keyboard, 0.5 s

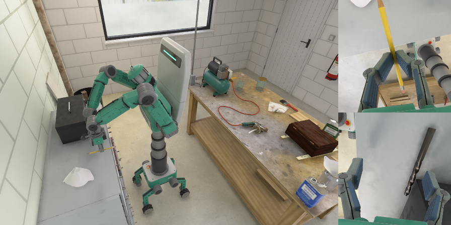R -549 1045 1061, 1 100 1, -93 1 -36, 93. L -417 920 803, 0 100 0, -36 0 93, 7. Base. Camera 1236, 0 61 79, 100 -1 0

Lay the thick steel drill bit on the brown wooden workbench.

R> a4 f13 L> d35 r9 s17 x6
